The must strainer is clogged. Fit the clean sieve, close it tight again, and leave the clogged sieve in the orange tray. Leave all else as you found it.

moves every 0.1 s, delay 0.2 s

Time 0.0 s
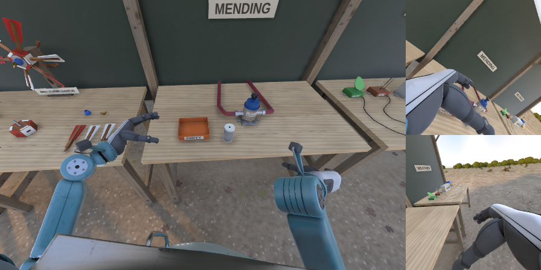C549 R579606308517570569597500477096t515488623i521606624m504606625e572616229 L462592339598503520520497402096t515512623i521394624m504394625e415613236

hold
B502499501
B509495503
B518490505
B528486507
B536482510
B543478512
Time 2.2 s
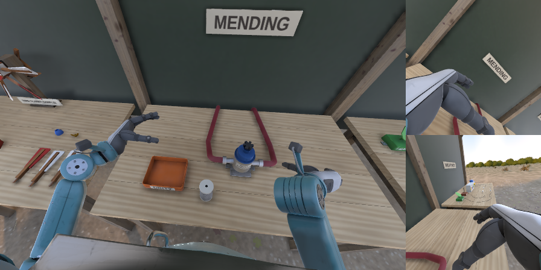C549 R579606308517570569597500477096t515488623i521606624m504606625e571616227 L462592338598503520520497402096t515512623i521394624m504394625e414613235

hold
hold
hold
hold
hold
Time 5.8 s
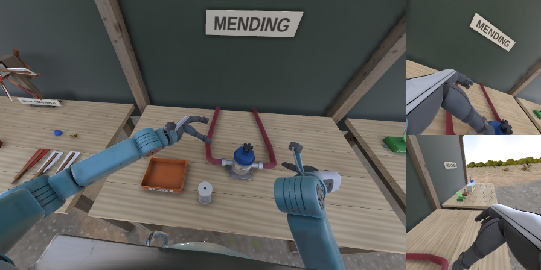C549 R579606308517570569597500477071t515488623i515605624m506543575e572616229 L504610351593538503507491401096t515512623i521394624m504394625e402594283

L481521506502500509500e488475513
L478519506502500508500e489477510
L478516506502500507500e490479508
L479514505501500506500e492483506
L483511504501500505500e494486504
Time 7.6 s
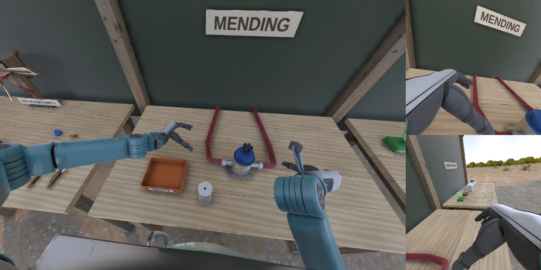C549 R578606309517569570597500477071t515488623i515605624m506543575e572616229 L486626357582557507509500400096t515512623i521394624m504394625e393574292

R490482527514493495500e510497512
R488477531517492494500e511497514
R483473533519490494500e511496517
R478470536521487494500e513495519
R472467537523484493500e514494520
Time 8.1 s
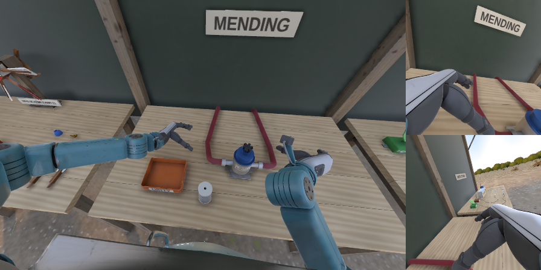C549 R574597322514551585599496486071t515488623i515605624m506543575e575616235 L486626357582557507508500400096t515512623i521394624m504394625e393574292

R466465536524482493500e515492522
R460465534524479493500e517489524
R454466531524476492500e519487525
R448470526522472492500e520485525
R443475521520469492500e520482526
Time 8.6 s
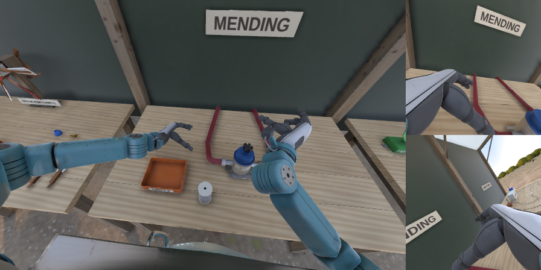C549 R558578341491513599598484511071t515488623i515605624m506543575e582612247 L486626357582557507509500400096t515512623i521394624m504394625e393574292

R440483517517466491500e521479526
R440494512513464489500e522477526
R444507507508463487500e523474525
R451520504502463485500e524471524
R461532502495464483500e524469522
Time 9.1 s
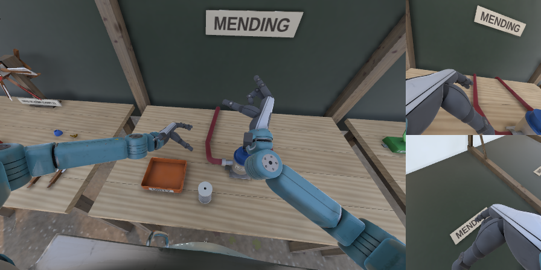C549 R526566351440488579575459551071t515488623i515605624m506543575e592602260 L486626357582557507509500400096t515512623i521394624m504394625e393574292

R474544501489467481500e523467520
R489552501483470479500e522465518
R496549499479472479500e517464519
R488535492477473482500e507465524
R475518483476474483500e496466530
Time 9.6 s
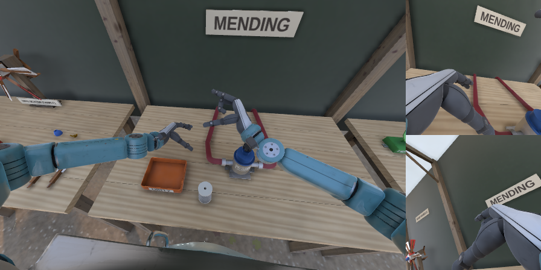C549 R507585351406518529518454587071t515488623i515605624m506543575e603587271 L486626357582557507509500400096t515512623i521394624m504394625e393574292

R471510479475476481500e489465533 L499500500
R480511482474482475500e486462532
R491507488478489471500e484460529
R499493495486494469500e484455526
R503475501496497468500e482452524
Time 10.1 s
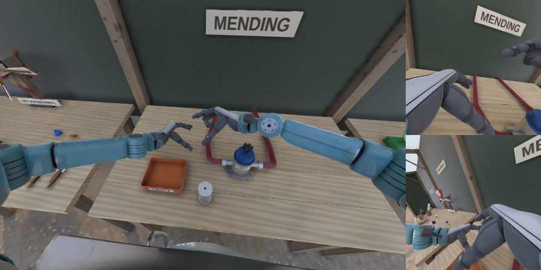C549 R497598341417549473468499595071t515488623i515605624m506543575e601569286 L486626357582557507509500400096t515512623i521394624m504394625e393574292

R507464505502500467500e481449520
R513469505501508467500e480450515
R520488501494518471500e482457510
R524507497489526476500e485467506
R528517496489530479500e488473503
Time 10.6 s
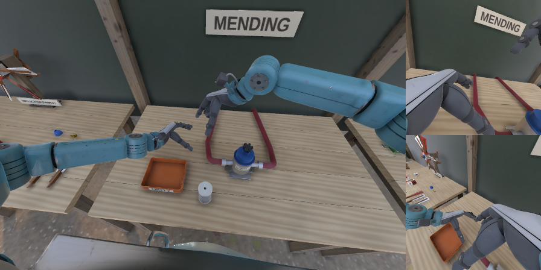C549 R501588341456583465477527594071t515488623i515605624m506543575e592545297 L486626357582557507509500400096t515512623i521394624m504394625e393574292

R530515498493530481500e489475502
R532512500496530482500e489479501
R533508501499529483500e490480500
R534503503502528484500e492481499
R533500503504526485500e491482499 L500500500
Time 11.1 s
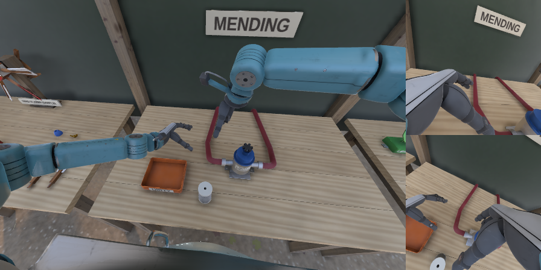C549 R519595340473592472543538582071t515488623i515605624m506543575e584528299 L486626357582557507508500400096t515512623i521394624m504394625e393574293

R532498503505524486500e492482498
R530496503506521488500e494486498
R527494504507518489500e494487498
R523494503507516490500e494491499
R519493502506513492500e495492499
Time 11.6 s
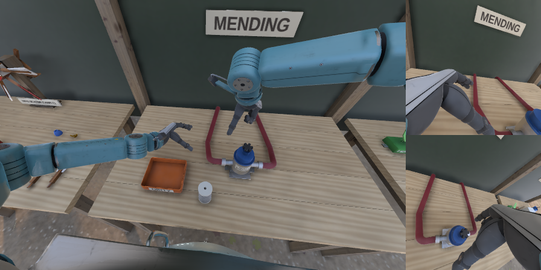C549 R535594342487598487578519559071t515488623i515605624m506543575e582521298 L486626357582557507509500400096t515512623i521394624m504394625e393574292

R516494501505510493500e495493499
R512495501504507495500e496494499
R507498501502505497500
R503498501
hold
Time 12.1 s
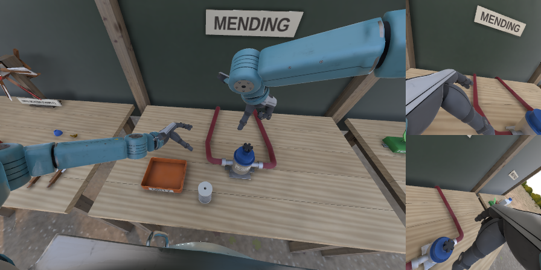C549 R545591344499600499591501541071t515488623i515605624m506543575e580517297 L486626356582557507508500400096t515512623i521394624m504394625e393574292

hold
hold
R500510500t500505501i500490501
R500521500t500511501i500485501
R500532499t500512501i500485501
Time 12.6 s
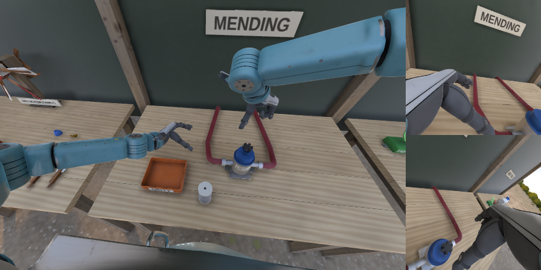C549 R546591344500600500592500539071t515488623i515604624m506543575e579517297 L486626356582557507509500400096t515512623i521394624m504394625e393574292

R500538500501500500500t500513500i500494500
R500539500t500505500e499532508
R500536500t500511501i500486500m500500498
R500529499t500503500i500497500m500501500e500526504
R500520499t500508500i500494500m500500499e502521502
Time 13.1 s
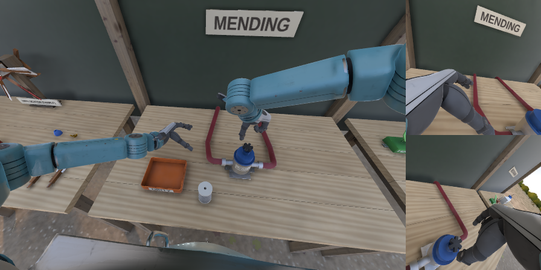C549 R546608344500600500592500539047t515504624i515588625m506543575e579527300 L486626356582557507509500400096t515512623i521394624m504394625e393573292

R500511500t500500499i500504500m500500501e502515501
Rt500499500i500503500
hold
hold
hold
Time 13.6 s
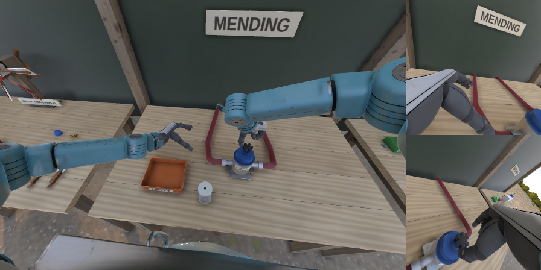C549 R546616344500600500592500539041t515508625i515585625m506543574e579537301 L486626357582557507508500400096t515512623i521394624m504394625e393574292

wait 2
R500499500e500500500 L500499500e499501501
Re501501500 Le498502501
Re502503500 Le497502502
Re502504501 Le497502503
Re503505501 Le496504504
R500499500e503506501 L500499500e495505504
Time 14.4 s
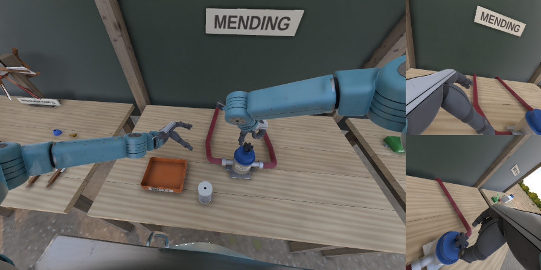C549 R546614344500600500592500540041t515508625i515585625m506543574e580535301 L486624356582557507508500400096t515512623i521394624m504394625e392572292

Re503507501 Le495505504
Re504508501 Le495505504
Re504509501 L500499500e495506504
Re503509501 Le495507504
R500499500e503508501 Le495507504
